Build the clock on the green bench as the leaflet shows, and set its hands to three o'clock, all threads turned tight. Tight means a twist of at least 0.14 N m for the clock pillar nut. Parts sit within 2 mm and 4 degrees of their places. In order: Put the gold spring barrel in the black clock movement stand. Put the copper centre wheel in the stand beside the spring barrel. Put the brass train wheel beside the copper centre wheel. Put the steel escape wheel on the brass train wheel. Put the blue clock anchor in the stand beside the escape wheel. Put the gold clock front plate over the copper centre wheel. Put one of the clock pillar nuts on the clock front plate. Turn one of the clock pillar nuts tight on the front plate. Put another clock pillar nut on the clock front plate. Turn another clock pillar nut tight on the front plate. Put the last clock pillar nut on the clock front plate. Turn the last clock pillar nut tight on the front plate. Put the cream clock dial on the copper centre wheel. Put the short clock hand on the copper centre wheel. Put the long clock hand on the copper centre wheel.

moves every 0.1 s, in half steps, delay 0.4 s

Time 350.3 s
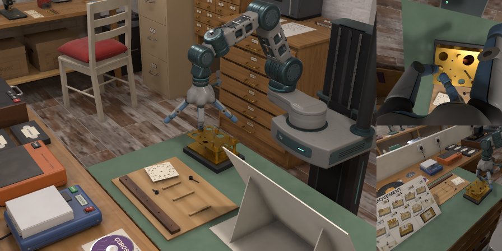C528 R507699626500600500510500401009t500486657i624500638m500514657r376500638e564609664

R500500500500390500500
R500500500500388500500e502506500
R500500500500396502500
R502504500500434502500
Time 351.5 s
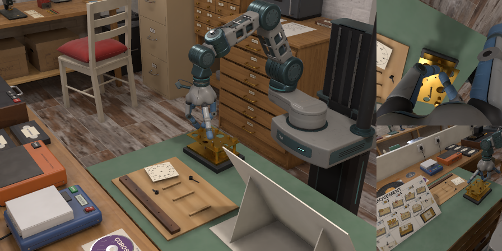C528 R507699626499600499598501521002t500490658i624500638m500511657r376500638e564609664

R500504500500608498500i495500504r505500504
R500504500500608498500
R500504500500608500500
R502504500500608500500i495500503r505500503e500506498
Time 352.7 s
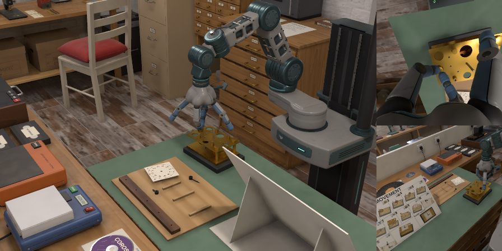C528 R507699626500600500458500409002t500489657i612500647m500511657r388500647e564609664

R500504500500608498500
R500504500500608500500e502506500
R502504502498606500500
R502504502498606500500
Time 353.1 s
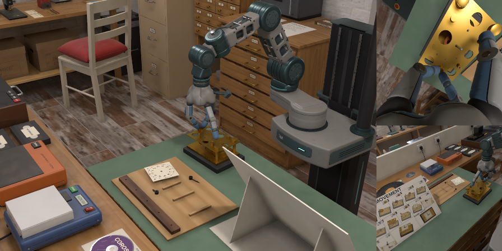C528 R507699626499600500407499464002t500490657i612500647m500511657r388500647e564610664

R500504502500600500500
R500504500500566500500
R500504500500528500500
R500504500
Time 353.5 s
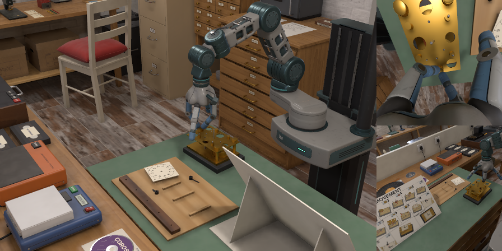C528 R507700626500600500408500538002t500490657i612500647m500511657r388500647e564611664

hold
hold
Rt500510495m500486492
R500506500t500518489i498500501m500474482r502500501
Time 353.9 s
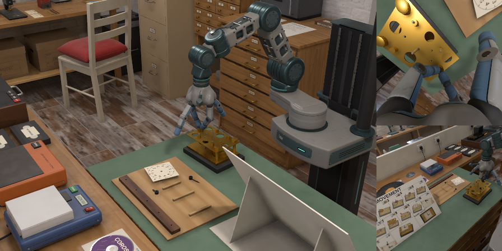C528 R507700626500600500436500577002t500490657i612500647m500511657r388500647e564610664

Rt500526482i495500503m500462470r505500503
R500506500500504498500i494500504r506500504
R500506500500520498500i495500503m500462469r505500503
R500506500500538500500i494500503r506500503
R500506500500548500500i494500503r506500503
R500506500498550500500e500508500
R500506500498550500500
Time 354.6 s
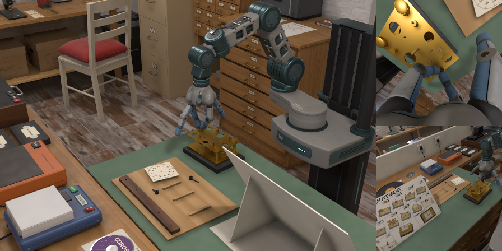C528 R507700626500600500437500578002t500490657i607500650m500511657r393500650e564610664

R500506500500550500500i497500502r503500502
R500506500500550498500
R500506500500548500500i497500502r503500502
R500506500500532500500
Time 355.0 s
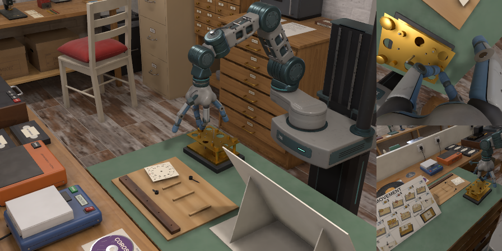C528 R507700626500600500466500594002t500490657i601500653m500511657r399500653e564611664

hold
hold
hold
R500500500t500524484i502500499m500465473r498500499
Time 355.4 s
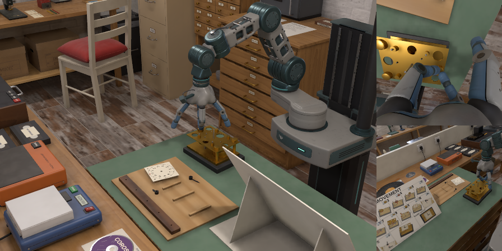C528 R507700626500600500497500600002t500490657i598500655m500511657r402500655e564611664

R500496500t500513491i512500493m500479486r488500493
R500494500t500500498i521500487m500498497r479500487
Rt500495500i519500488m500505500r481500488
Rt500495501i514500490m500506501r486500490
Ri509500492r491500492
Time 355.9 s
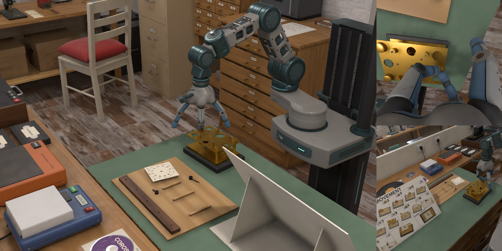C528 R507700626500600500499500600002t500490657i599500655m500511657r401500655e564611664

Rm500502501
R496492498500496500500i503500497r497500497
R493476491500488500500
R480472478500472500500t500488500m500512500
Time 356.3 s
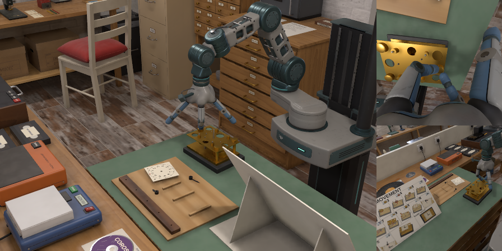C528 R507699626500600500500500600010t500485657i620500642m500514657r380500642e564611664

R464480458500452500500t500478500m500524500
R451496443500436500500t500474500m500531500
R444510432500428500500t500478500e442534450
R446514435500426500500
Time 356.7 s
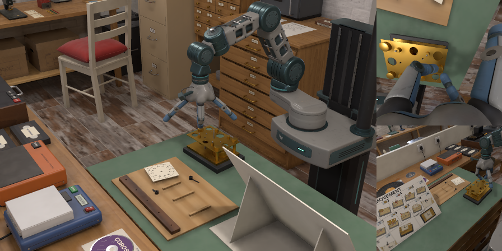C528 R506696625500600500494500600013t500484658i624500638m500516658r376500638e564610664

R452514439500428502500
R459512446500428502500
R464510454500426502500
R466508457500426502500
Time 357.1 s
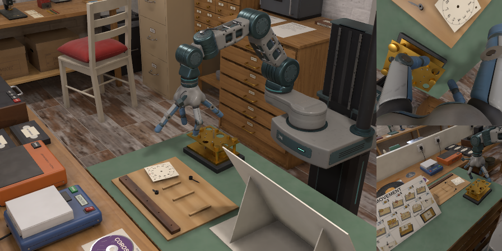C528 R496695613501600500449500586072t500455658i624500638m500546658r376500638e554614656

R466508455500428500500e465530463
R463510448500428500500
R459514446500428502500
R457516444500430502500
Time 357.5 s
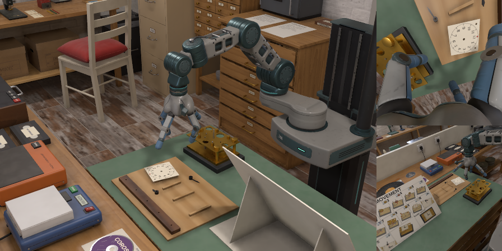C528 R487697602501600500412500548078t500451658i624500638m500549658r376500638e544620647

R459516446500434502500
R464514452500444502500
R475510465500460502500e479528468
R486506481500476500500
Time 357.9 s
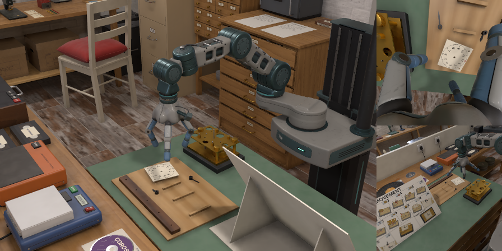C528 R479700591501600500400501497078t500451658i624500638m500549658r376500638e536626638

R493502491
hold
hold
hold
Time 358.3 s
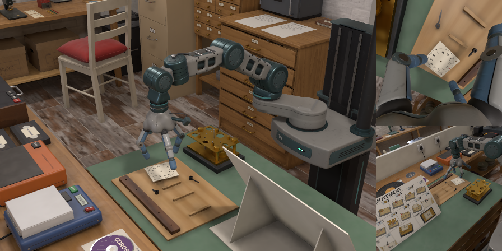C528 R473702583501600500408501462078t500451658i624500638m500549658r376500638e529632628

R502520502
R504538500
R504548500
R502546500
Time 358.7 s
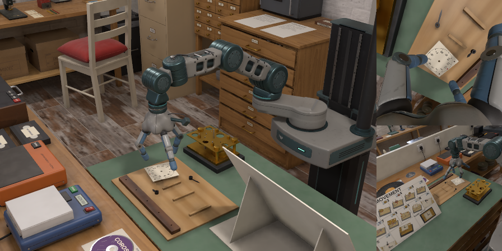C528 R472703582501600500408501460078t500451658i624500638m500549658r376500638e528634627

R502540500
R500534500
R500520500
hold
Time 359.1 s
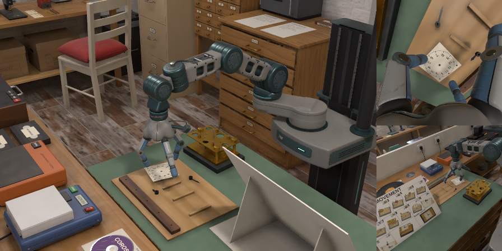C528 R473710582501600501408501460078t500451658i624500638m500549658r376500638e528635627

hold
hold
R500504500
R500506500
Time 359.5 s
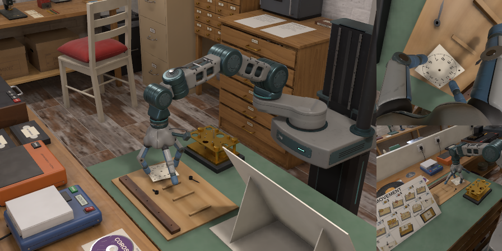C528 R473716582501600500408501460078t500451658i624500638m500549658r376500638e527638627

R500508500
R500508500
R500508500
R500508500
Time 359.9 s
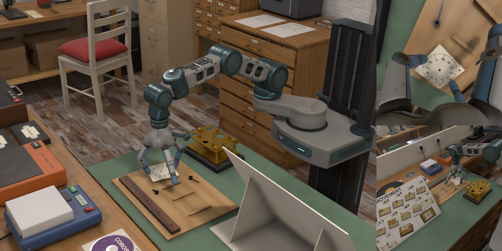C528 R473716582501600500408501460078t500451658i624500638m500549658r376500638e527638627

R500500500
hold
hold
hold
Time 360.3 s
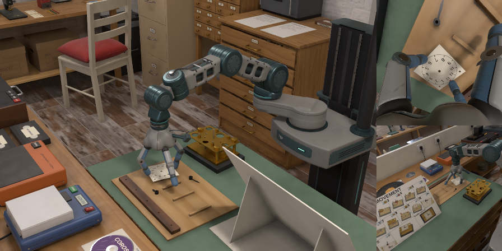C528 R473718582500600500408500460078t500451658i624500638m500548658r376500638e527638627

hold
Rt500501500
Rt500503500m500497500
Rt500506500m500495500
hold
Rt500506500m500495500
Rt500506500m500499500
Rt500503499i499500501m500495499r501500501
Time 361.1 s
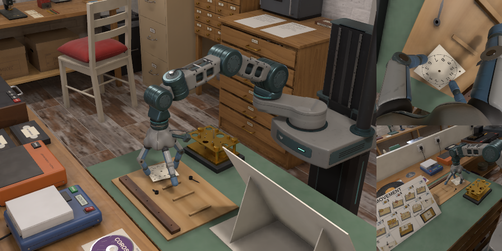C528 R473717582500600500408501460077t500452658i624500638m500548658r376500638e527638627

Rt500507497i496500504m500488497r504500504
Rt500511496i493500506m500482495r507500506
Rm500482495
R500498500i493500505r507500505
R500492500i493500505r507500505
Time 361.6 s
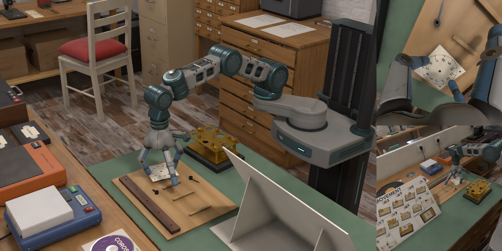C528 R473717582501600500408501460070t500457658i624500638m500546658r376500638e527638627

R500482500i493500505r507500505
R500476500i493500505r507500505
R500468500i493500505r507500505
R500458500i493500504r507500504
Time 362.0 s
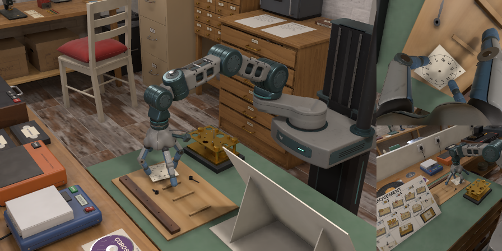C528 R473717582501600500408501460070t500456657i616500645m500546658r384500645e527638627

R500456500i493500504r507500504
R500462500
R500478500i494500503r506500503
R500490500
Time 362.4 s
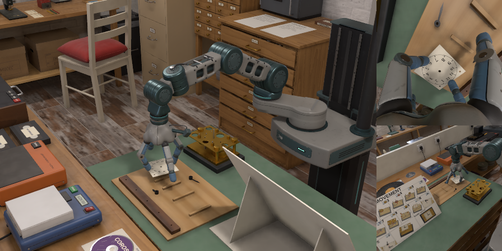C528 R473712582501600500408501460070t500456657i607500651m500546658r393500651e528636627

hold
hold
R515488509500498500500
R534476521500496500500
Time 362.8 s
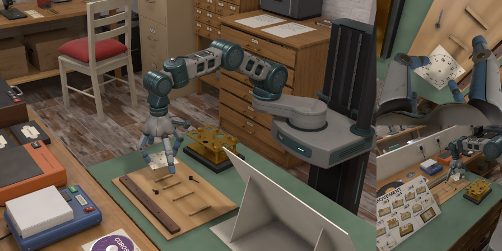C528 R473705582500600500408501460070t500456657i600500654m500546658r400500654e528633627

R553462535500494502500
R564456542500494500500e557458554
R570452547500494500500
R572454547500494498500
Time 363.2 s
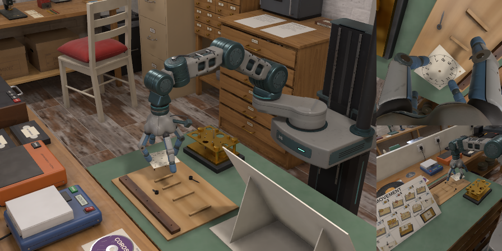C528 R475704583500600500409501459070t500456657i599500655m500546658r401500655e529632628

R576458547500494498500
R576462547
R578464550502498498500
R577470552502496498500
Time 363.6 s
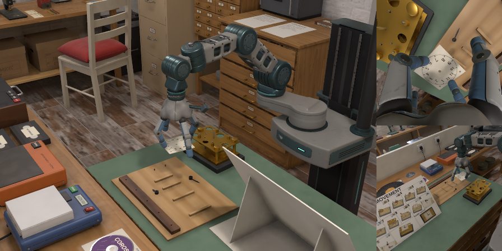C528 R488695592499600500411499455070t500456657i599500655m500546658r401500655e541623638

R575482551502488498500
R567494551502478498500
R555502537502476498500
R540506524502478498500e536494524
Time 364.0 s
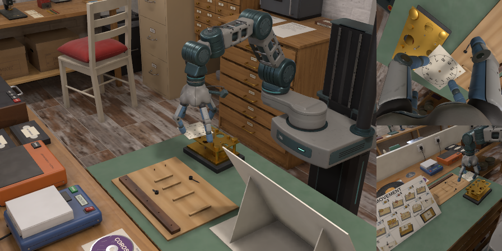C528 R504687602499600500412499453070t500456657i599500655m500546658r401500655e555613650

R521504510500486498500
R508500505
hold
hold
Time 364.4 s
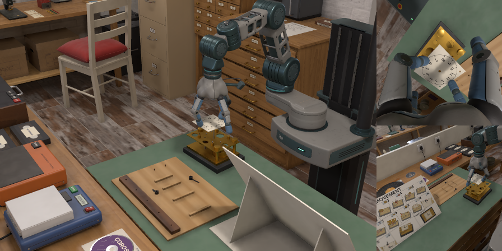C528 R517686611499600501419499441070t500456657i599500655m500546658r401500655e567607660

hold
R500512500
R500524500
R500528500
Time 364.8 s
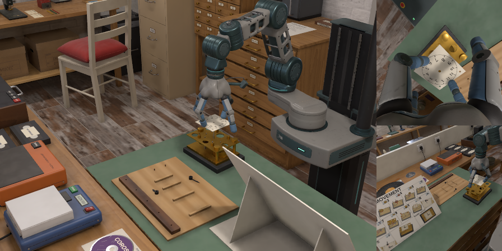C528 R519686612499600501422500438070t500456657i599500655m500546658r401500655e570607661

R500522500500500502500
R500512500
hold
R500500498
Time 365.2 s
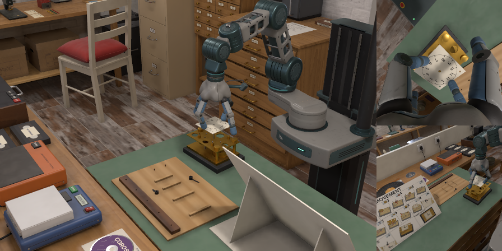C528 R519689612500600501422500438070t500456657i599500655m500546658r401500655e569608661

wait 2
R500502500
R500506500
R500510500
R500510500
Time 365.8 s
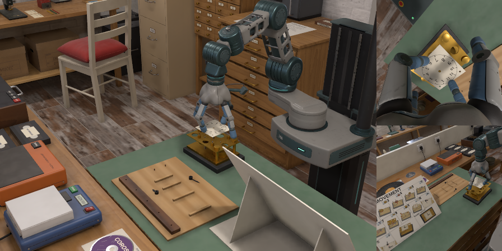C528 R519692612499600501422500438070t500456657i599500655m500546658r401500655e569608660

R500510500
R500510500
R500510500
R500510500
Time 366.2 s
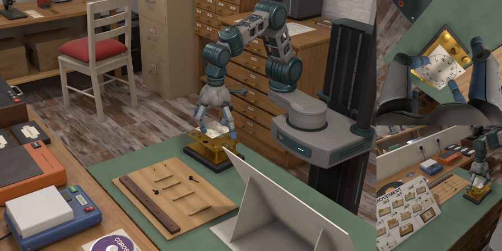C528 R519693612499600501422500438070t500456657i599500655m500546658r401500655e569608660

R500510500
R500510500
R500510500
R500508500
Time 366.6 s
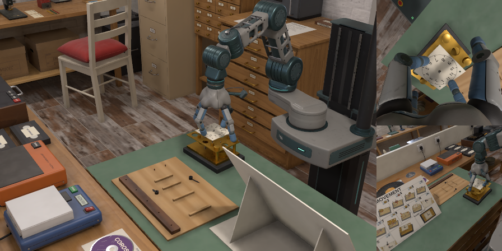C528 R519695612499600501422500438070t500456657i599500655m500546658r401500655e569609660

R500508500
R500510500
R500508500
hold
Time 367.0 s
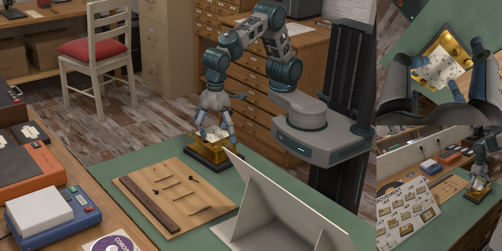C528 R519698612499600501422500438070t500456657i599500655m500546658r401500655e568609659

R500500500
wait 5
Rt500510498m500483496
Rt500505499i509500495m500490498r491500495
Rt500496500i515500491m500500499r485500491
Rt500493500i519500488m500505499r481500488
Rt500492500i517500488m500506500r483500488
Rt500493500i512500491r488500491
